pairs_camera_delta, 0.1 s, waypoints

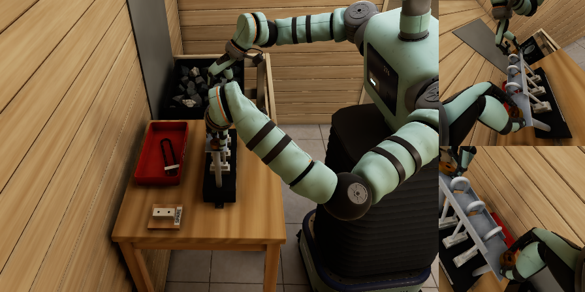R 1 -160 1064, 5 75 66, -99 14 -9, 14, tips 9 20 104, 14 55 105, 6 38 53. L -5 -11 896, 5 75 66, 45 58 -68, 13, tips 13 -21 104, 14 -53 105, 5 -38 53. Base. Camera 791, -5 -75 -66

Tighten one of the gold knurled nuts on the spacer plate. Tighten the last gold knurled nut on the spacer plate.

R: position x=+0 y=+0 z=+0 rotation rx=+0.0 ry=+0.2 rz=+0.0 grip=-14 thumb thumb_x=+2 thumb_y=+4 thumb_z=+0 index index_x=+0 index_y=-4 index_z=+0 middle middle_x=+0 middle_y=+0 middle_z=+0 | L: position x=-2 y=+1 z=-1 rotation rx=-0.1 ry=-0.2 rz=+0.0 grip=-13 thumb thumb_x=+0 thumb_y=-4 thumb_z=-1 index index_x=+0 index_y=+4 index_z=-1 middle middle_x=+0 middle_y=+0 middle_z=+0 | base forward=+0 left=+0 turn_left=+0.0
